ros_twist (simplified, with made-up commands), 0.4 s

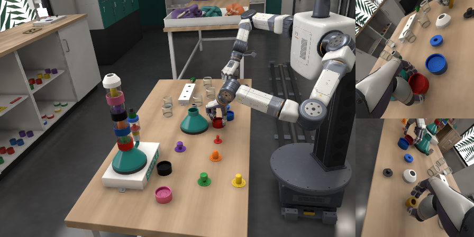R 419 -190 41, 0 0 -100, 77 64 0, 31, tips 15 25 124, 24 71 125, 6 71 125, -10 40 66, -22 39 60. L 581 145 31, 0 0 -100, -42 91 0, 61, tips 15 -9 125, 23 -85 125, 6 -85 125, -10 -40 66, -21 -39 59. Camera 861 1354 756, -6 -87 -49, -99 13 -10

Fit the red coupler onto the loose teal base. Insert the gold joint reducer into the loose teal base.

right_twist: {linear: {x: -0.001, y: 0.001, z: -0.009}, angular: {x: 0.00, y: 0.00, z: 0.00}}
right_gripper: {position: 0.031}
right_thumb: {thumb_x: 0.000, thumb_y: -0.007, thumb_z: 0.002}
right_index: {index_x: 0.000, index_y: -0.006, index_z: -0.003}
right_middle: {middle_x: 0.000, middle_y: -0.001, middle_z: 0.000}
right_ring: {ring_x: 0.000, ring_y: 0.000, ring_z: 0.001}
right_little: {little_x: 0.001, little_y: 0.000, little_z: 0.002}
left_twist: {linear: {x: 0.000, y: 0.000, z: -0.010}, angular: {x: 0.00, y: 0.00, z: 0.00}}
left_gripper: {position: 0.060}
left_thumb: {thumb_x: 0.000, thumb_y: 0.003, thumb_z: 0.000}
left_index: {index_x: 0.000, index_y: -0.003, index_z: 0.000}
left_middle: {middle_x: 0.000, middle_y: -0.001, middle_z: 0.000}
left_ring: {ring_x: 0.000, ring_y: 0.000, ring_z: 0.002}
left_little: {little_x: -0.001, little_y: 0.000, little_z: 0.002}
